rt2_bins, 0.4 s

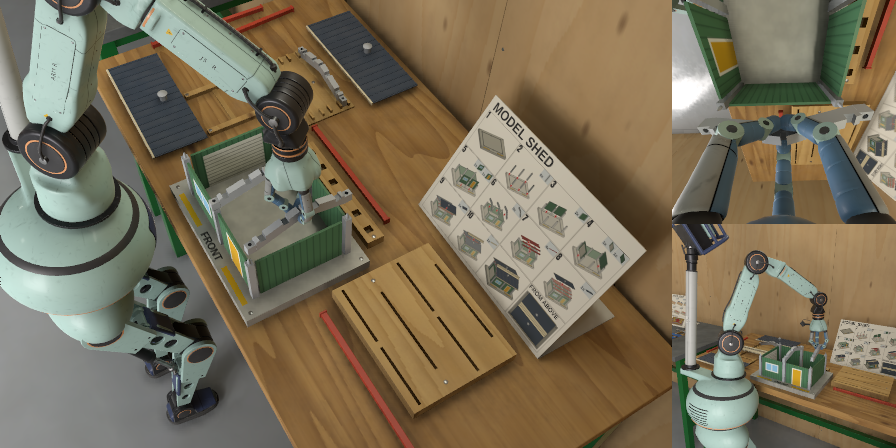R 293 -318 202, 1 -7 -100, 86 -51 5, 8, tips 0 -11 145, 7 -2 145, -16 9 147. Base. Camera -35 -1023 1218, 30 51 -81, 87 -50 0

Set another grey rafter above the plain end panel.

0 126 126 117 128 128 127 254 128 128 128 128 128 128 128 128 128 128 128 128
